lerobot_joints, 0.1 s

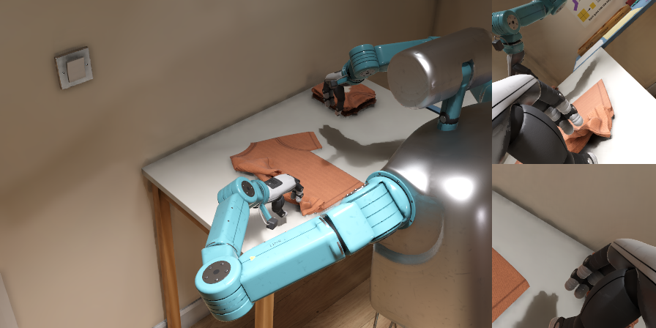R joints 108 44 -92 108 56 -86 86, 598 -211 114, 0 0 -100, 94 -34 0, 36, tips 15 21 124, 21 72 126, 4 73 125. L joints 54 66 -55 122 113 -41 -54, 422 131 51, 6 -42 -91, -12 90 -42, 36, tips 15 -22 124, 21 -72 125, 4 -72 125. Torso joints 180. Base. Camera -419 1008 1097, 60 -52 -60, -66 -75 0
{"right_j1.pos": 107.7, "right_j2.pos": 43.5, "right_j3.pos": -91.9, "right_j4.pos": 107.6, "right_j5.pos": 55.5, "right_j6.pos": -86.0, "right_j7.pos": 85.8, "right_grip.pos": 38, "right_thumb_x.pos": 15.3, "right_thumb_y.pos": 21.1, "right_thumb_z.pos": 124.3, "right_index_x.pos": 20.9, "right_index_y.pos": 72.3, "right_index_z.pos": 125.7, "right_middle_x.pos": 4.0, "right_middle_y.pos": 72.8, "right_middle_z.pos": 125.5, "left_j1.pos": 54.4, "left_j2.pos": 65.6, "left_j3.pos": -55.0, "left_j4.pos": 122.0, "left_j5.pos": 113.2, "left_j6.pos": -41.4, "left_j7.pos": -53.5, "left_grip.pos": 37, "left_thumb_x.pos": 15.0, "left_thumb_y.pos": -21.7, "left_thumb_z.pos": 124.0, "left_index_x.pos": 21.3, "left_index_y.pos": -72.3, "left_index_z.pos": 125.2, "left_middle_x.pos": 4.3, "left_middle_y.pos": -72.4, "left_middle_z.pos": 125.2, "t1.pos": 180.0, "forward.pos": 0.0, "left.pos": 0.0, "turn_left.pos": 0.0}

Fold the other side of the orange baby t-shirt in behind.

{"right_j1.pos": 107.7, "right_j2.pos": 43.5, "right_j3.pos": -91.9, "right_j4.pos": 107.7, "right_j5.pos": 55.5, "right_j6.pos": -86.0, "right_j7.pos": 85.8, "right_grip.pos": 38, "right_thumb_x.pos": 15.2, "right_thumb_y.pos": 21.2, "right_thumb_z.pos": 124.3, "right_index_x.pos": 20.8, "right_index_y.pos": 72.5, "right_index_z.pos": 125.8, "right_middle_x.pos": 3.9, "right_middle_y.pos": 72.7, "right_middle_z.pos": 125.5, "left_j1.pos": 53.5, "left_j2.pos": 64.9, "left_j3.pos": -54.8, "left_j4.pos": 121.3, "left_j5.pos": 113.9, "left_j6.pos": -41.0, "left_j7.pos": -55.4, "left_grip.pos": 42, "left_thumb_x.pos": 15.0, "left_thumb_y.pos": -18.8, "left_thumb_z.pos": 124.0, "left_index_x.pos": 21.3, "left_index_y.pos": -74.3, "left_index_z.pos": 125.2, "left_middle_x.pos": 4.3, "left_middle_y.pos": -74.3, "left_middle_z.pos": 125.2, "t1.pos": 180.0, "forward.pos": -0.1, "left.pos": -0.1, "turn_left.pos": 0.0}
